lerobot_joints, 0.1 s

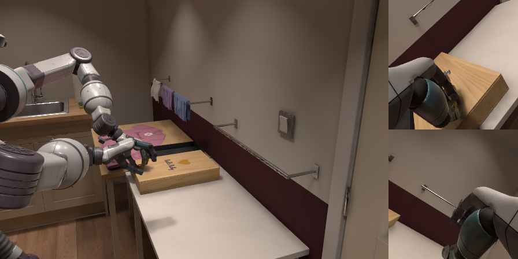R joints 110 50 -114 137 -16 -75 105, 653 -64 1038, 69 16 -71, 69 16 70, 50, tips 21 23 154, 30 93 155, 6 93 154. L joints -45 122 35 131 17 -52 99, 613 254 894, 16 5 -99, -98 13 -15, 11, tips 22 -42 153, 30 -73 154, 6 -73 155. Torso joints 477. Base. Camera 693 -1215 1543, 12 94 -31, 99 -13 -1
{"right_j1.pos": 110.4, "right_j2.pos": 50.2, "right_j3.pos": -114.0, "right_j4.pos": 136.7, "right_j5.pos": -16.4, "right_j6.pos": -75.3, "right_j7.pos": 104.7, "right_grip.pos": 42, "right_thumb_x.pos": 21.2, "right_thumb_y.pos": 22.6, "right_thumb_z.pos": 153.5, "right_index_x.pos": 29.8, "right_index_y.pos": 93.1, "right_index_z.pos": 154.5, "right_middle_x.pos": 6.0, "right_middle_y.pos": 93.3, "right_middle_z.pos": 154.3, "left_j1.pos": -44.8, "left_j2.pos": 121.6, "left_j3.pos": 34.9, "left_j4.pos": 130.6, "left_j5.pos": 16.5, "left_j6.pos": -52.3, "left_j7.pos": 98.6, "left_grip.pos": 9, "left_thumb_x.pos": 21.6, "left_thumb_y.pos": -41.5, "left_thumb_z.pos": 153.3, "left_index_x.pos": 30.3, "left_index_y.pos": -73.0, "left_index_z.pos": 154.5, "left_middle_x.pos": 5.6, "left_middle_y.pos": -73.5, "left_middle_z.pos": 154.7, "t1.pos": 477.2, "forward.pos": 0.0, "left.pos": 0.0, "turn_left.pos": 0.0}

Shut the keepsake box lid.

{"right_j1.pos": 110.4, "right_j2.pos": 50.2, "right_j3.pos": -113.9, "right_j4.pos": 136.7, "right_j5.pos": -16.4, "right_j6.pos": -75.3, "right_j7.pos": 104.7, "right_grip.pos": 42, "right_thumb_x.pos": 21.4, "right_thumb_y.pos": 23.4, "right_thumb_z.pos": 153.1, "right_index_x.pos": 29.7, "right_index_y.pos": 92.7, "right_index_z.pos": 154.5, "right_middle_x.pos": 6.0, "right_middle_y.pos": 92.6, "right_middle_z.pos": 154.2, "left_j1.pos": -44.8, "left_j2.pos": 121.6, "left_j3.pos": 34.9, "left_j4.pos": 130.5, "left_j5.pos": 16.6, "left_j6.pos": -52.1, "left_j7.pos": 98.6, "left_grip.pos": 11, "left_thumb_x.pos": 21.5, "left_thumb_y.pos": -40.5, "left_thumb_z.pos": 153.2, "left_index_x.pos": 30.2, "left_index_y.pos": -74.1, "left_index_z.pos": 154.5, "left_middle_x.pos": 5.5, "left_middle_y.pos": -74.5, "left_middle_z.pos": 154.7, "t1.pos": 477.2, "forward.pos": 0.0, "left.pos": 0.0, "turn_left.pos": 0.0}
